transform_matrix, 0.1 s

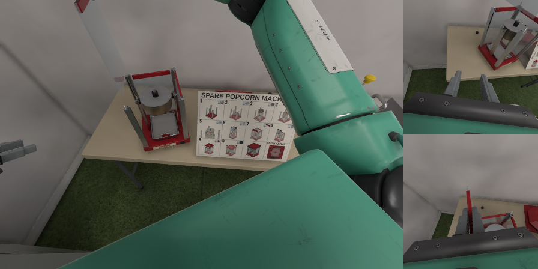R 714 26 561, 77 -14 -62, -17 -99 1, 8. L 545 339 288, 61 -55 -58, -67 -74 0, 40. Base. Head -24 54. Camera 122 -26 677, 54 -24 -81, -41 -91 0
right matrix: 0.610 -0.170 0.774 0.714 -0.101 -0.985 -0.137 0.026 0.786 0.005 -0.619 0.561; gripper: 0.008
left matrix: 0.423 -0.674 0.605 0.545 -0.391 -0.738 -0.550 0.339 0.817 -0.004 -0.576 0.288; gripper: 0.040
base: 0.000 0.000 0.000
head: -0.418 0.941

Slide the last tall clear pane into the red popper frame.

right matrix: 0.610 -0.160 0.776 0.717 -0.100 -0.987 -0.126 0.035 0.786 0.000 -0.618 0.546; gripper: 0.000
left matrix: 0.422 -0.675 0.605 0.545 -0.393 -0.738 -0.549 0.338 0.817 -0.006 -0.577 0.289
